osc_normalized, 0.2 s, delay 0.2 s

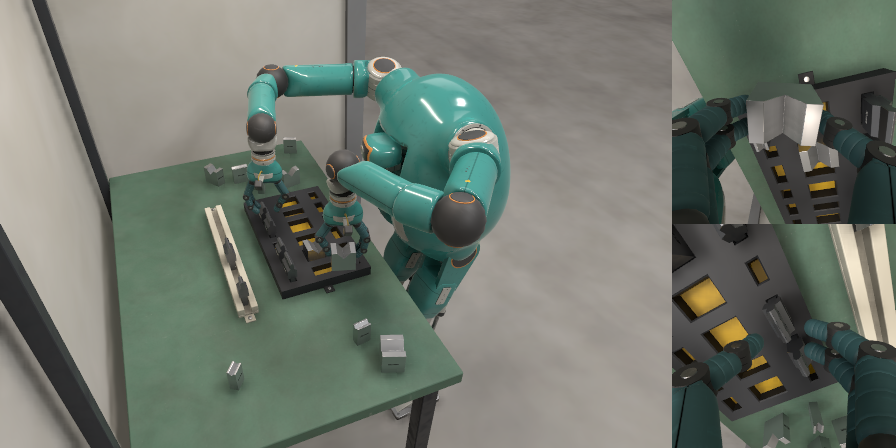R 459 -48 116, 4 -1 -100, 92 -40 4, 36, tips 0 -27 145, 12 26 147, -12 26 147. L 339 200 123, 0 1 -100, 96 -29 0, 51, tips 0 34 145, 12 -34 146, -12 -34 147. Base. Camera 689 1041 926, -29 -73 -62, -93 37 -1

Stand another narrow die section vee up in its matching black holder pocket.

[0.004, -0.254, 0.001, -0.002, -0.004, -0.223, 0.44, 0.000, 0.000, 0.000, 0.000, 0.000, 0.000, 0.000, 0.000, 0.000, 0.022, -0.280, 0.006, 0.004, 0.002, 0.055, 0.42, 0.000, 0.000, 0.000, 0.000, 0.000, 0.000, 0.000, 0.000, 0.000, 0.000, 0.000, 0.000]
